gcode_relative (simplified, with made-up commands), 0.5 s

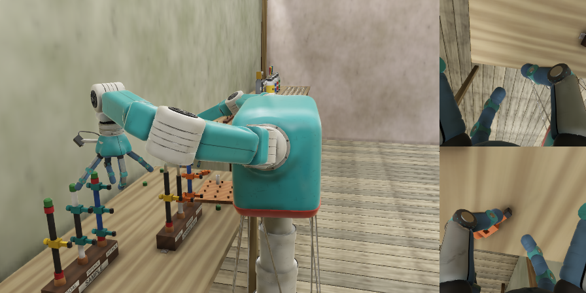R 446 -656 72, 0 0 -100, 79 -61 0, 35, tips 0 -24 123, 96 0 109, 0 24 123, -90 0 114. L 389 359 367, 0 0 -100, 75 -66 0, 30, tips 0 22 123, 96 0 109, 0 -22 123, -96 0 108. Base. Camera -43 1242 728, 18 -94 -28, -98 -18 -2

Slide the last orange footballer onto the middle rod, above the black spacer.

T1 G91 G1 X2.3 Y0.6 Z-1.1 A0.0 B0.0 C0.0 S34.7
T2 G91 G1 X0.5 Y0.7 Z-0.3 A0.0 B0.0 C0.0 S30.9
M100 (base) 25.1 3.1 -5.0
